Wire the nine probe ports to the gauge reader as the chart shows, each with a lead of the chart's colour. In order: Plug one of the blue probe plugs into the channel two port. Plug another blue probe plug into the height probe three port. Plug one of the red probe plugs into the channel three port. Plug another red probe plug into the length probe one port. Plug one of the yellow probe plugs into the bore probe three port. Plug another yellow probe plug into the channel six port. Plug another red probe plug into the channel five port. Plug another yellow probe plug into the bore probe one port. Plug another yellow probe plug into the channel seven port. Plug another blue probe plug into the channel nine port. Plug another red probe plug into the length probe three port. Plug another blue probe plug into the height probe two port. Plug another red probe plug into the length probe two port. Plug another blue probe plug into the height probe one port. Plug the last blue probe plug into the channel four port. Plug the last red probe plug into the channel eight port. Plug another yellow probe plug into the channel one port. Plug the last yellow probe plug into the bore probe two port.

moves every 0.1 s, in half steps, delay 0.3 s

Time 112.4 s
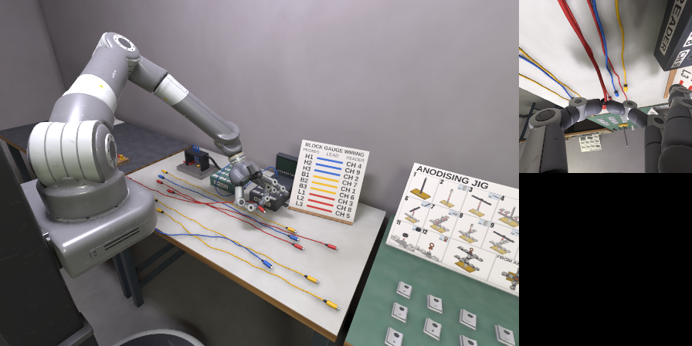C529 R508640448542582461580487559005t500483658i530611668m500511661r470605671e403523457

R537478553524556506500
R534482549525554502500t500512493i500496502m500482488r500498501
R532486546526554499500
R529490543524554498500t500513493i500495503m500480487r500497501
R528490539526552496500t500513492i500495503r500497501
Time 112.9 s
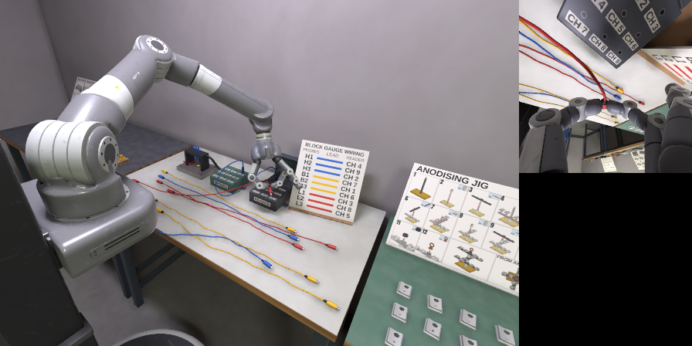C529 R518632466512592464599488502005t500483658i530606671m500511661r470601673e429525457

R524492537528552492500i500495502m500479486r500497501e514506498
R521494534526552488500e498506501
R519496531524552485500i500497501r500498501
R518494530523552483500i500497501
R516496528521550479500
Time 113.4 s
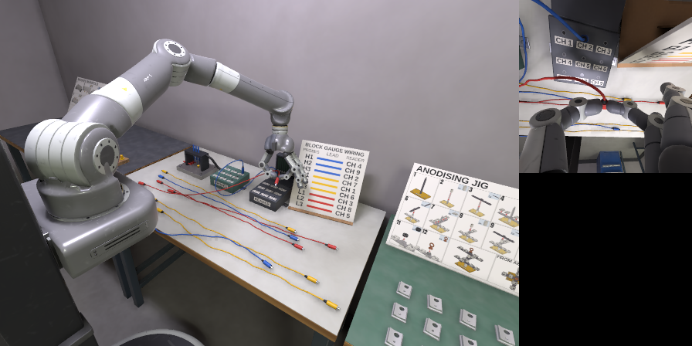C529 R526629478503599483586489451005t500483658i530598675m500511661r470597675e437527457

R515498527520550477500
R511500525518550474500
R511502522515548471500
R511502522512548468500e432556519
R508504522510548468500e431574517
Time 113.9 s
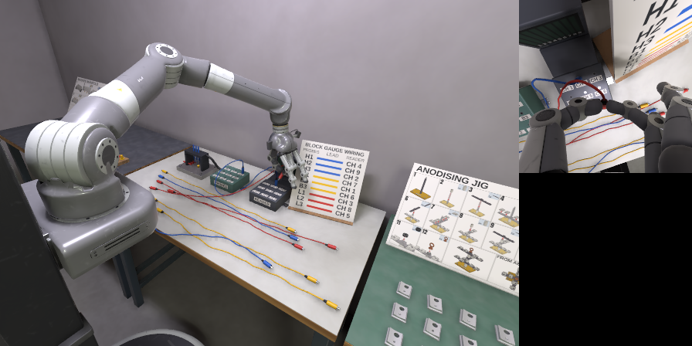C529 R531628486517599499550490414005t500483658i530595676m500511661r470596676e428531459

R507506520507548468500e438588514
R507506518504548465500e447598509
R503508516501546465500
R500512513498542467500
R501528507496530477500
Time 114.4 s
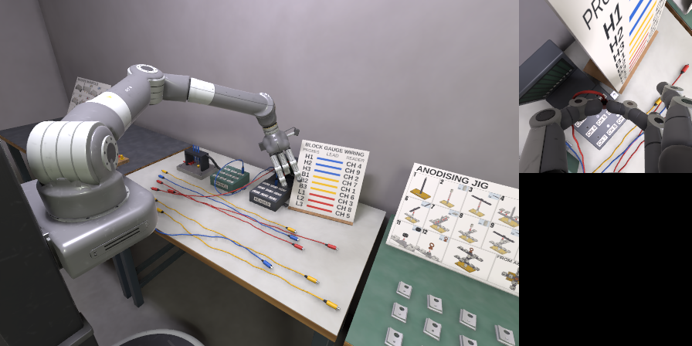C529 R534629492543590493502491400005t500483658i530595676m500511661r470596676e411551463

R503546503498516489500
R503546500500506494500
R502538499t500512494i500499501m500481489r500498501
R499524498t500508496i500497502m500487493r500497502
Rt500507496i500498501m500488494r500498501
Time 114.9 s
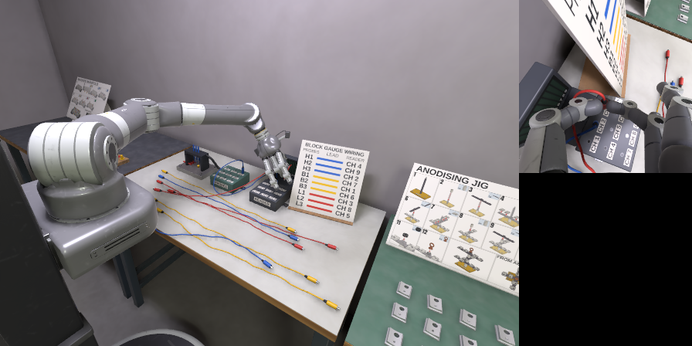C529 R534635494557579478473492404005t500483658i530595676m500511661r470596676e409569463

R502502499i500499500
hold
hold
hold
R500500500
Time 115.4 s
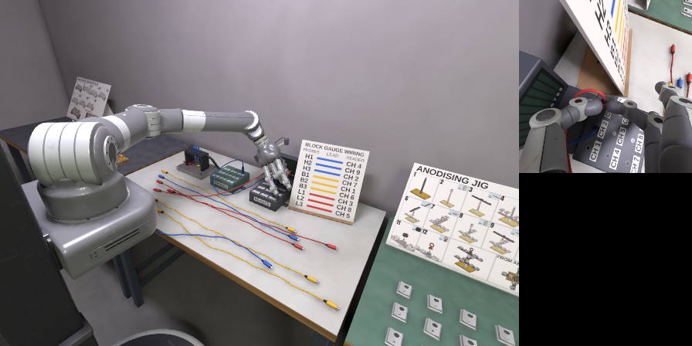C529 R535641494558578478473493404005t500483659i530593677m500511661r470593677e409572462

R500504500
R500510503501500502500
R501512502
R500510500
R500508500
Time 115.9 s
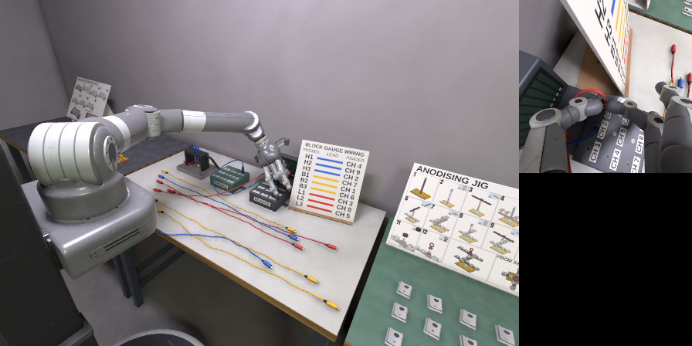C529 R535641494558579478473493404005t500483659i530593677m500511661r470593677e409573462

R500506500
R500506500e504510499
hold
R497504500
R496504501t500509495i500501500m500486492r500501499
